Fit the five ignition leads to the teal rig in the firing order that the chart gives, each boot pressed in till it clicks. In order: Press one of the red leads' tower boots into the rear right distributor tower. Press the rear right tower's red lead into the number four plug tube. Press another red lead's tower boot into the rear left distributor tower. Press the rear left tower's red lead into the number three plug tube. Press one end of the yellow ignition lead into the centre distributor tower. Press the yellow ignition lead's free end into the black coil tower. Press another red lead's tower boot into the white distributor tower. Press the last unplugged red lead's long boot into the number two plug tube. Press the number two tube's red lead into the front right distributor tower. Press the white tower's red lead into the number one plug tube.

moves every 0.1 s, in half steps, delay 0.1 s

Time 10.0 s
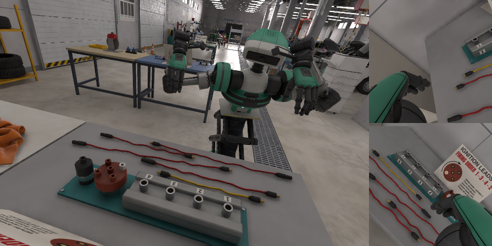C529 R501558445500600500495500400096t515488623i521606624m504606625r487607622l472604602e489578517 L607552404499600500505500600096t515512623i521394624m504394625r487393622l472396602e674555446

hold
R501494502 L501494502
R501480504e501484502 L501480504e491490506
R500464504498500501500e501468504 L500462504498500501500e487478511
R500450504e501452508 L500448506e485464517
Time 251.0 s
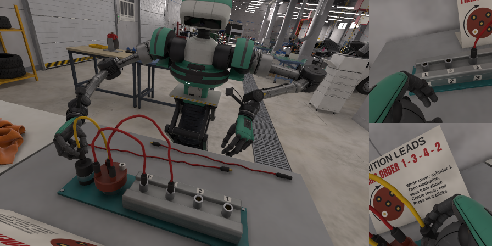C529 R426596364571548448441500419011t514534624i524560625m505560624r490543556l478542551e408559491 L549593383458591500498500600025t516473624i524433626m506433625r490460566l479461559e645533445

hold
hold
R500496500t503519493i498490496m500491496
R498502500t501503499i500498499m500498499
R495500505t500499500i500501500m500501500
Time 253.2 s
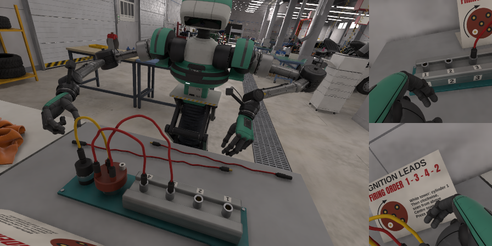C529 R418576369571547448441500419032t514523624i524571625m506570625r490541566l479539559e403549499 L549592383458591499498500600025t516473624i524433626m506433625r490460566l479461559e645533445

R500444502e518488499 L500446502e500464508
R500444500e518484497 L500444502e500462506
R500454500e517484496 L500454500e500466506
R500462498e519486495 L500460500e500470506
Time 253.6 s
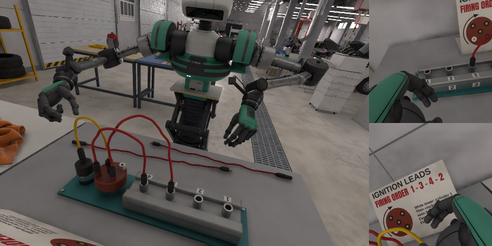C529 R418564370571547447441499419032t514523624i524571625m506570625r490541566l479539559e407547499 L549581383458591499498500600025t516473624i524433626m506433625r490460566l479461559e645526446

R500466498e521488495 L500464500e500474506
R500476500e525494494 L500474500e497480505
R500492502502500500500e521506495 L500492500e497494503
hold
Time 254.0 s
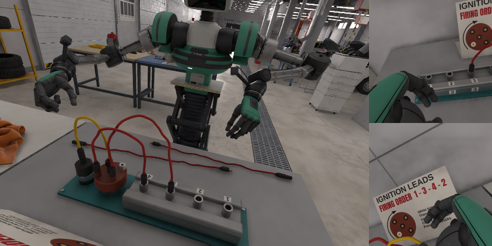C529 R418557369571547448441499419032t514523624i524571625m506570625r490541566l479539559e411544498 L549574383458591499498500600025t516473624i524433626m506433625r490460566l479461559e644520448

hold
hold
hold
R499502504501498504500 L502500501500502498500t499504501i500497500m500496500
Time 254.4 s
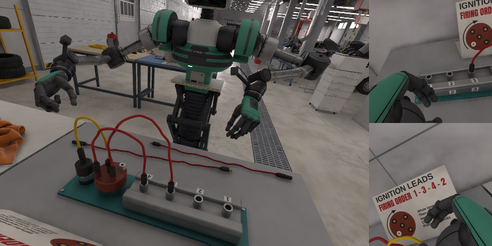C529 R418558369571547448441500419032t514523624i524571625m506570625r490541566l479539559e412546497 L549574383458591499498500600025t516473624i524433626m506433625r490460566l479461559e644520448

R497508511504496507500 L503502503501502496500
R490518519508494515500 L503508503500502494500t500503500
R486528526513490519500 L503514503500502492500
R482534534517488525500 L507520504499504488500
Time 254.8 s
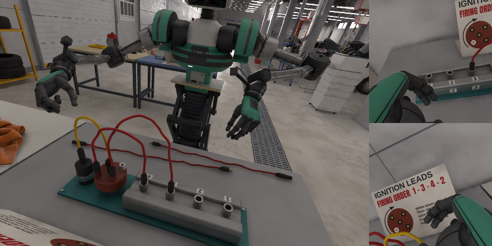C529 R417560372569553451443499418032t514523624i524571625m506570625r490541566l479539559e412545498 L549575384460592500499500600031t515476625i524430626m506429625r490460566l479461559e644521448

R481538540518486529500 L508524508500504485500
R482542542517486533500 L511530510499504482500
R482544542517486533500 L511532510499506480500
R482542542517486533500 L511534510499506480500
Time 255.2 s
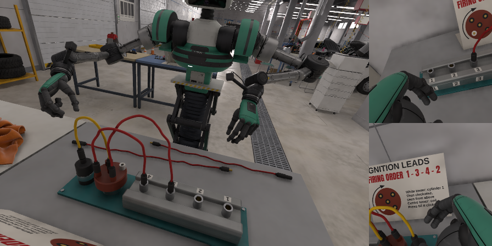C529 R413569380561571465451499413032t514523624i524571625m506570625r490541566l479539559e409541502 L551580385469595501502500600032t515477624i524430626m506429625r490460566l479461559e643523447

R482542542517486533500 L511536510499506480500
R482544542515486533500 L513536509498506478500
R484544541515484533500 L513536509500506477500
R484546541515484533500 L513536509498506478500
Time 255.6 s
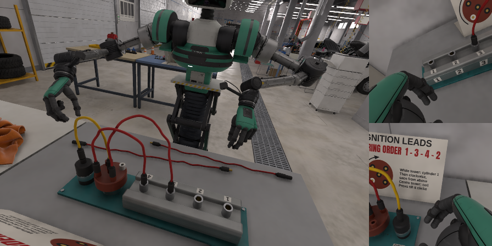C529 R409578389545587479460499408032t514523624i524571625m506570625r490541566l479539559e407538506 L554588387484599501507500600032t515477624i524430626m506429625r490460566l479461559e641528446

R482544542513486534500 L511536510498506478500
R484546541511486534500 L511536512498506478500
R484546541509486535500 L511536512499506480500
R484546541509486535500 L511538510497506482500
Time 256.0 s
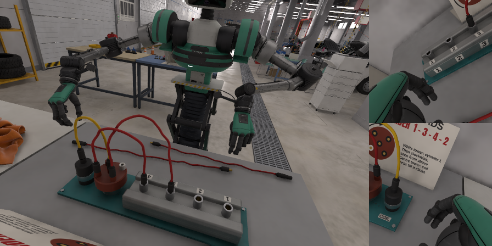C529 R405588398524597491470499405032t514523624i524571625m506570625r490541566l479539559e405535510 L557596389500600500511500599032t515477624i524430626m506429625r490460566l479461559e639533445

R484546543509486535500 L508540508498506484500
R484548541509486535500 L506538507498504486500
R487550538506488531500 L505534505499502488500
R489550532505490526500 L503530503498502492500
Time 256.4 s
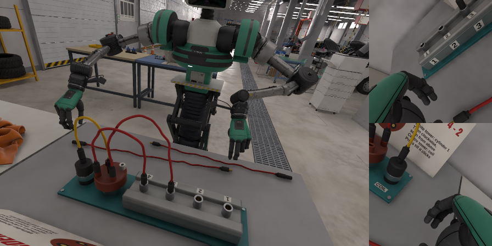C529 R401598407500600499481499402032t514523624i524571625m506570625r490541566l479539559e405533514 L560604391511599498515500599032t515477624i524430626m506429625r490460566l479461559e637537445

R491548523503492520500 L502526501499502496500
R495540512503496512500 L502518501
R500530506 L500510500
R500514502 L500506500
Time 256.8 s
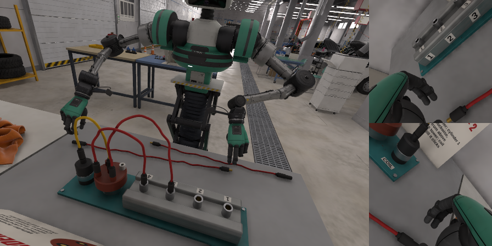C529 R398608412485599501486499401032t514523624i524571625m506570625r490541566l479539559e405534516 L560609391515599498517500599032t515477624i524430626m506429625r490460566l479461559e635540445

L500502500
R500500500
hold
L500500500
R502508500 L497506503
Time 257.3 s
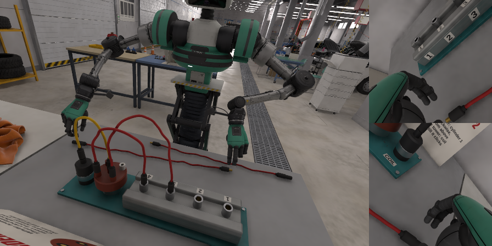C529 R398610413485599502486500401032t514523624i524571625m506570625r490541566l479539559e406535516 L560610391515599498516500599032t515477624i524430626m506429625r490460566l479461559e635541445

R504518499 L491518504
R506534500 L485532508
R507544502 L484542508
R505546503 L487544507500498500500
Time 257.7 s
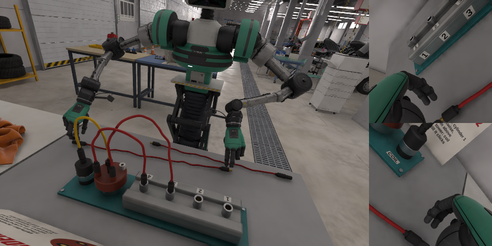C529 R399615413485599502486500401032t514523624i524571625m506570625r490541566l479539559e407537515 L558615392515599498516500599032t515477624i524430626m506429625r490460566l479461559e634543445

R502540501 L491540506
R500532500 L497534503
R496528501 L502528501
R498520500 L504520499
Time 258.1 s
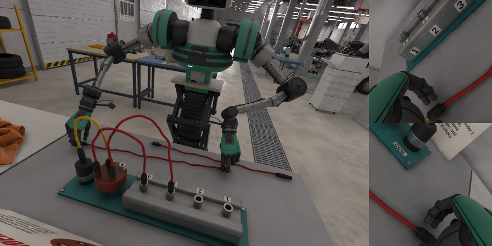C529 R399623413485599502486500401032t514523624i524571625m506570625r490541566l479539559e409542514 L557623393515599498516500599032t515477624i524430626m506429625r490460566l479461559e630548446

R498514500 L502514500
hold
Ri500501501 Li500499500
hold
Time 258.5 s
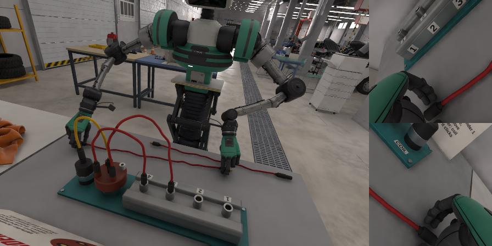C529 R399625413485599501486499401032t514523624i524570625m506570625r490541566l479539559e410543513 L557625393515599497516500599032t515477624i524430626m506429625r490460566l479461559e630549447

hold
R499506502t501505500i500497500m500495500 Lt500494500i500506500m500506500
R499504502t501510500i500491500m500489500 Lt500489500i500512500m500511500
Rt500511500i500489500m500489500 Lt500491500i500509500m500509500
Rt500503499i499498499m500499499 Lt501489497i499507498m500505498r500500499l500500499
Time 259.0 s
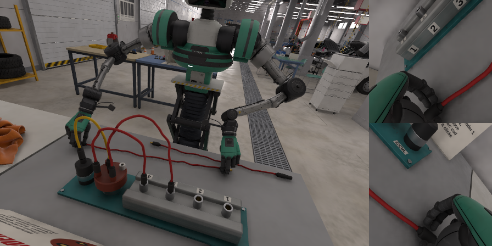C529 R399625413485599501486499401019t515530624i524565625m506563625r490541566l479539559e410543513 L557625393515599497516501599017t515469624i524437626m506437626r490460566l479461559e630549447

Rt501517494i499494497m500493496r500500498l500501499 Lt502475490i498512495m499511494r500500497l500500498
Rt504532485i498487494m499485492r500500497l500500497 Lt505461480i497520492m499519490l500500497
Rt505539480i497480493m499480490r500500497 Lt505461478i496522490m499520489r500500497
Rt505537481r500500497l501501497 Lt505461478m499521489r500500497l501499498
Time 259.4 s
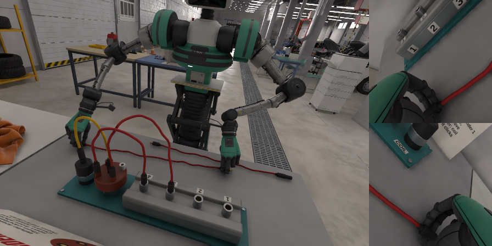C529 R399625413485599501486499401013t516534623i524562624m506562624r490541564l479539557e410543513 L557625393515599497516500599012t516466623i524438625m507438625r490460563l479460557e630549447

Rt505537480i497480492m498479489r500500497 Li497522490r500500497l501499498
Rr500500497l501501498 L502500500i500523491r500500497l500499498
Rr500500497l500500498 Li499524490m504518490r500500497l500500498
Rm502481490l500500498
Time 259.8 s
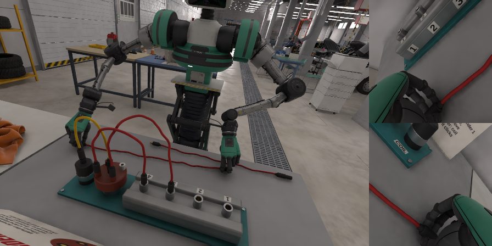C529 R399625413485599501486499401012t515534623i524561624m503560624r490541560l479540554e410543513 L557625393515599497516500599011t517466624i525438625m501441623r490460560l479459554e630549447

Rt505538479r500501497l500500498 Lt502461478i496523490m503517492r500499498l500499498
hold
hold
Rt504538479r500501498l500501499 Lt500462479i501524490r499499499l500500499
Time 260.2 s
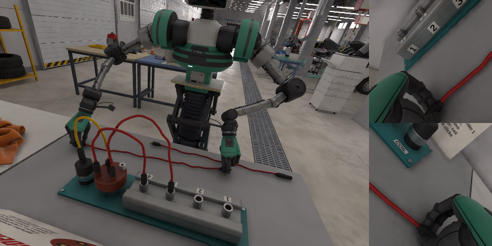C529 R399625413485599501486499401012t516534623i524561624m505560624r490541557l479540552e410543513 L557625393515599498516500599010t518465623i518438625m504441624r490459558l478458552e630549447

R500502502 L500502502500500502500
R500500502501500496500 L499498502501500506500t499462479i503525489r500499499
R499496502499500490500 L496494501503500512500
R499490502497500482500t503536481i497482493m500482491r499501500 L494490501503500518500
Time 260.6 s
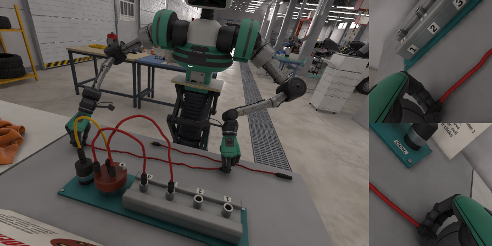C529 R399625413487599501486500401012t516534623i524561624m505560624r490542556l478541551e409543513 L557625393513599498516500599010t518465623i517438625m503441624r490458557l478459551e630549447

R498482500497500474500t501529487i497486495m500486494r499501499l500501499 L492484500503498526500t498462479r499499499e523472502
R498478500496500468500t501527488i497487495m500487494 L490480501504498532500
R498476500495500466500t501529487i497486495m499486493 L488478501505500536500t497462479
R498472500495500466500t501527488i498487495e492480500 L484474502505500536500
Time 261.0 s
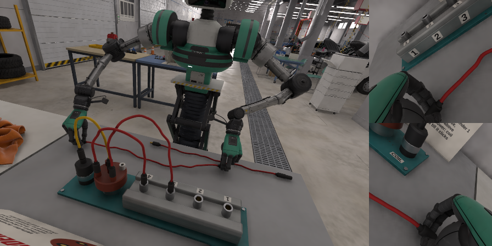C529 R399622413505600499486500401013t516534623i523562625m506561625r490543555l478542550e407540514 L554622393494600501515500599010t517465623i518438625m503441624r490457556l478459551e635544448

R497464505495502466500 L478468502505500536500t496462479
R498456509496502468500 L469462500505500536500
R499446513494502469500 L461454500506500538500
R498438515495504470500 L451446502506500538500
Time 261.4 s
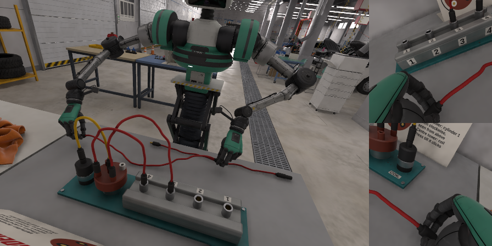C529 R399614414527596495485500401013t515534623i523562625m505561624r490543555l478542550e406536515 L548614394469595505515500599011t514465623i518438625m503439625r489457556l478459551e639538449

R493432520497506474500t502531485i498484494m501485492 L442442500504498538500t499463480m502520490
R486432526500506475500t503534483i498482493m500483491l500500501 L435444496503496536500
R477432533505508478500t503538480i498480492m500481490 L428446494503496536500
R468434537507510480500 L419450492503494534500t508465482i502519491
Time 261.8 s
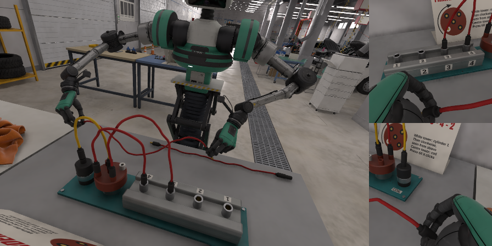C529 R398600419544590492480501402012t515534623i523562625m505561624r490543555l478542551e404529520 L535602394445583507513500599007t501463621i519444623m508438625r489457556l478459551e639538449

R462434539510512483500 L415456489503490534500t517470487i502511496m496522489
R461438541511512485500t505538479i497483493 L412458485502488532500t521481494i501502500m496517492r500499499l500499499e453562493
R460440539511512485500t508537480i497486494 L413464481502488531500t510520511i503484509m500496503r501502509l501502508
R500500500500500500500t510536481i497487494m494479489 L500500500500500500500t510520510m500496502
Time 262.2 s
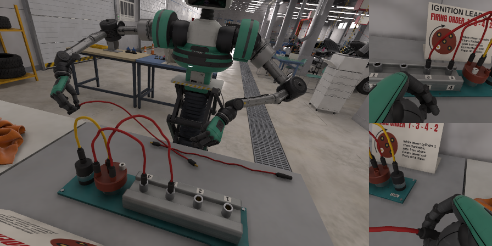C529 R391586427553584493472510404011t510535623i525558624m511563625r489543555l477542551e402515524 L516592391427568504506500600000t502444614i521457619m508445623r490457556l478458551e632548448

R516522483 Lt510518508m499497501
Lt507509504m499500500r500501503
Rt512536481m494478488 Li500499500l500500501
Lm499500500
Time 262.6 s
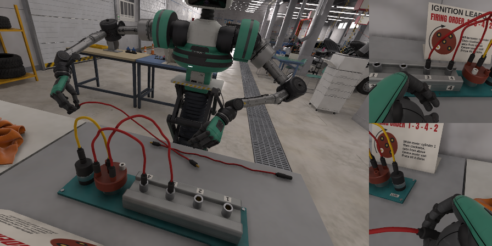C529 R392587426552585493473509404011t510535623i524559624m511563625r489543555l477542551e402515524 L519593391428569505507500600006t513464624i524443626m507442625r490460565l479461559e632549448

Rm497478489 Lt501500500
Rt507529486i497487495m504488495l501500500
Rt502526489m502491497
Rt497525489i498488496m498489495
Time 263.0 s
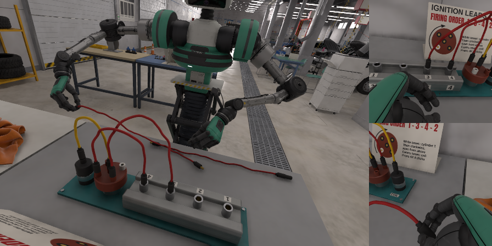C529 R392588426552585493473509404010t522535623i523561624m507559623r489543555l478542551e402515524 L518594392428570505507500600007t515464624i524443626m506442625r490460566l479461560e632548448

Rm499490495
hold
Rt496526489i498487495
hold
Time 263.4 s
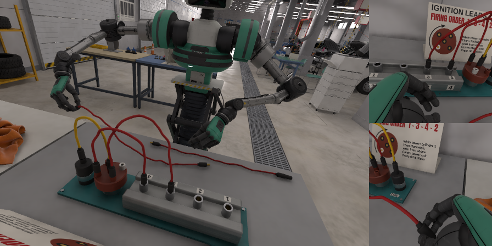C529 R392588426552585493473509404011t520535623i524562625m505560624r489543555l478542551e402515524 L519594392428570505507500600007t515464624i524443626m506442625r490460566l479461560e632548448

hold
hold
Rt498527488
hold
